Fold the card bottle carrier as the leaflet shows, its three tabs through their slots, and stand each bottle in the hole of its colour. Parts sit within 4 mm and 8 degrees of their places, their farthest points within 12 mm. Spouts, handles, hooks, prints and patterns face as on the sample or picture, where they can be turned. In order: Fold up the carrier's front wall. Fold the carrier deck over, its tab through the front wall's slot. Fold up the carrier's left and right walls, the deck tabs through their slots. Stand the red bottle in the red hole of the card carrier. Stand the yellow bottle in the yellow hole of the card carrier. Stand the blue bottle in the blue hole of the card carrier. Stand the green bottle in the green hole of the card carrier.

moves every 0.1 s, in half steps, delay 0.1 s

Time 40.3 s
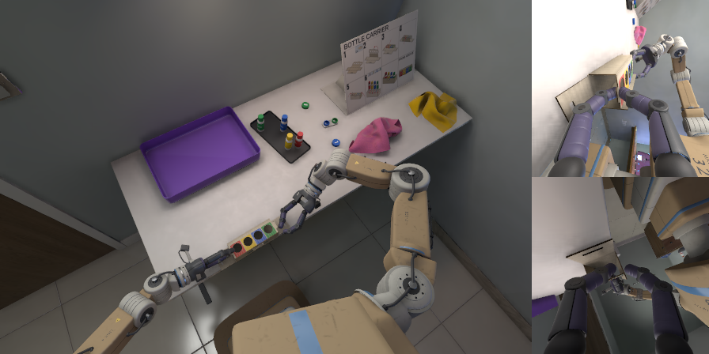C563 R523729322441554441550467420012t500486646i500514647e608665329 L478729300583524550523403508000t500504644i500492646e400682218

R501480503515500510500
Li500542466
hold
R497498496500500500500
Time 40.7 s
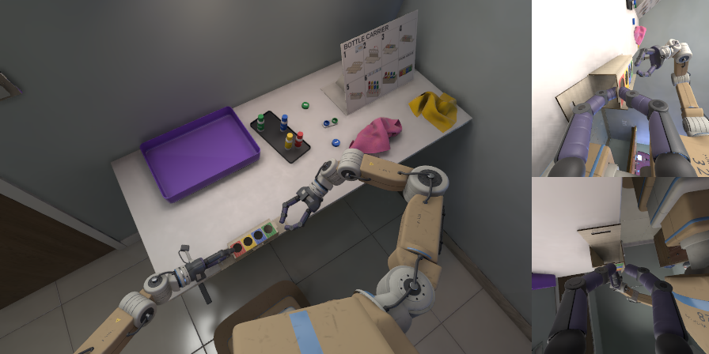C563 R523726324437556446552479417012t500486646i500514647e611664328 L478729300583524550523403508000t500504644i500492646e401682218

hold
hold
hold
R494488504505500498500t500494500i500506500
R484476505514500494500t500482500i500518500
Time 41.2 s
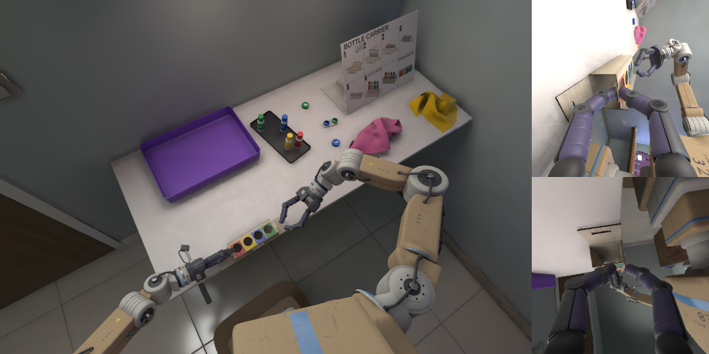C563 R523726324437557447552479417012t500486646i500514647e611664328 L478729300583524550523403508000t500504644i500492646e400682218

R458472491524498487500t500471500i500529500
R433478474533498483500t500471500i500530500
R420494459534496481500e427478527
R423512453530496484500e413482528 Le503496508
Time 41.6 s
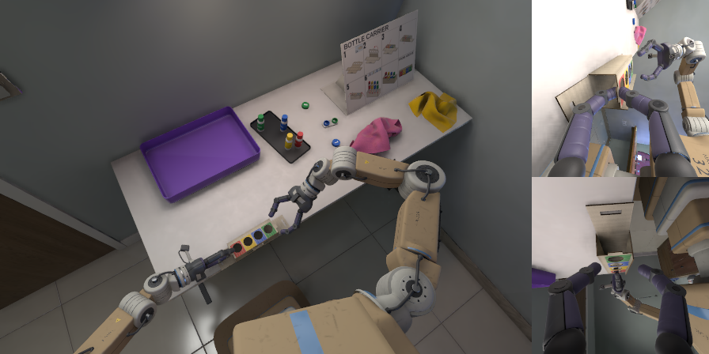C563 R512722321444571458552490415072t500455647i500543647e601660333 L478729300583524550523403508000t500504644i500492646e400682218

R428534456525498485500
R440546464520498490500
R460544473512498495500
R479528483
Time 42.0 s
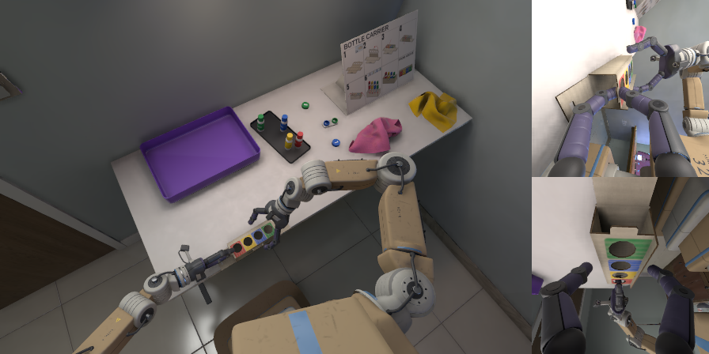C563 R498730313453583470554500416083t500450646i500549647e584661336 L478729300583524550523403508000t500504645i500492646e401681219

R493512492 L501500498
R499502497 Lt500475484i500542465
hold
hold
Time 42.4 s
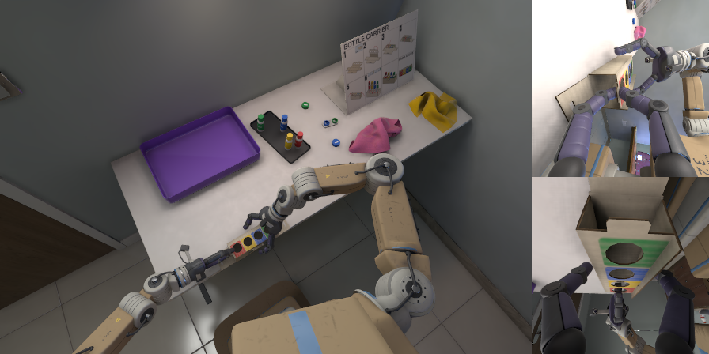C563 R496733312453583470553500415083t500450646i500549647e583662336 L478729300583524550523403508000t500504645i500492646e401681219

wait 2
R499498497t500513500i500488500 Lt500486493i500525486
R500496496500502500500 L499500497t500499500i500501500
R500496496i500488500 L497500496t500502500i500498500
Rt500511500i500488500 L495498496t500504500i500496500
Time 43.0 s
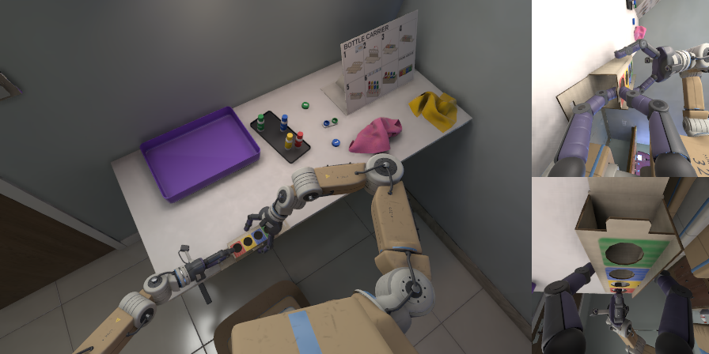C563 R496733312453583470553500415066t500459646i500542647e583662336 L477729300583524550523403508000t500505645i500492646e400681219

Rt500501500i500498500 L480494486t500510499i500491499
Rt500509498i500486497 L466488470497496496500t500512500i500491500
Rt500517495i500473493 L483490449488480474500t500509500i500494500
R499494497t500522494i500467490 L512494435478462454500t500503501
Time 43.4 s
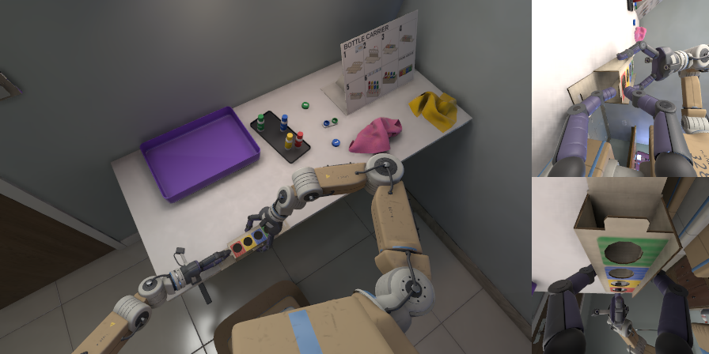C563 R496733312452583470553500415057t500463646i500537647e583662336 L472728296582523553520403510017t500517645i500483646e397682210

R498474499500502500500 L531494437471452446500
R494450504500508500500t500523494i500465489 L535494455467448444500
R488440512500518500500 L533494492461448448500
R480442519500526500500 L528494525455448451500e537556502
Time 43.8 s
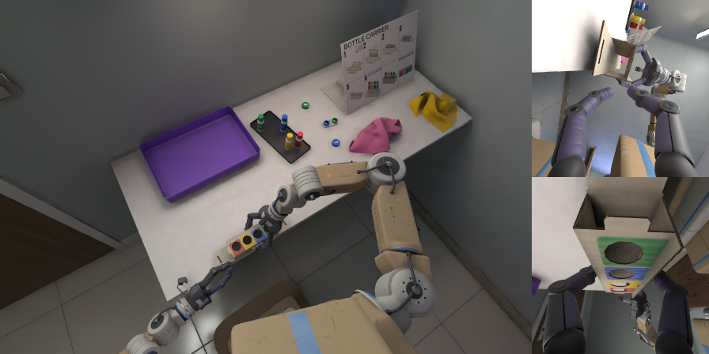C563 R495726313451583473549500413055t500464646i500536646e583658336 L478728286565508576474409532019t500518646i500482646e400697196

R475456523500534500500 L524500541455446451500e549562522
R472474524500536500500 L524506543458444448500e569574527
R473486523500534500500 L525510545466442446500
R478490518502528501500 L524512547472442444500
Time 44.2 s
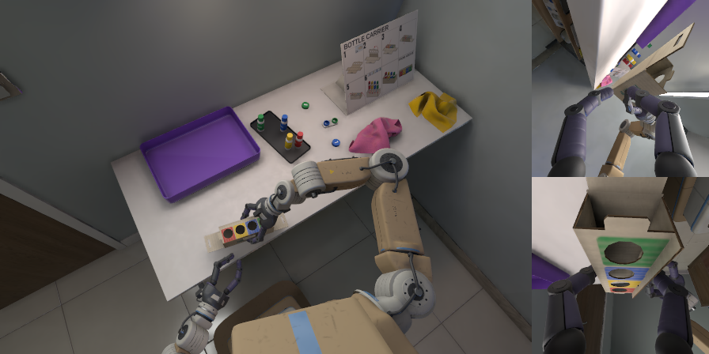C563 R490719318447583483529500404055t500464646i500536646e581655336 L482728294539515591435435539019t500518646i500482646e409707199

R487494509502518501500 L524514547477440442500
L524514547483438443500
L524512547490438444500
L520508550495442451500
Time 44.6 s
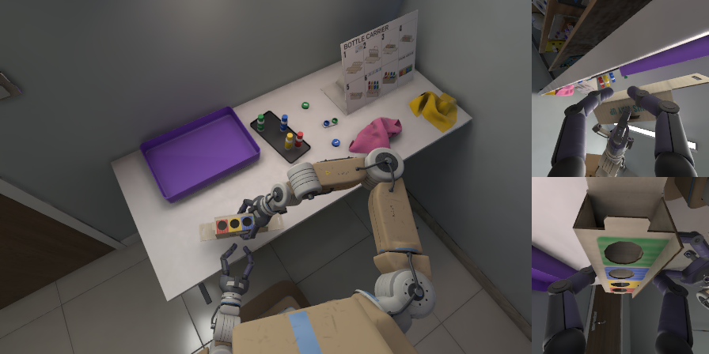C563 R487718321445583491516500401055t500464646i500536646e578655336 L485732304506522597404476511019t500518646i500482646e437724204

L509502555499464470500
L499496557e533486547
L494494535501498498500
R499498497 L497494510500500500500
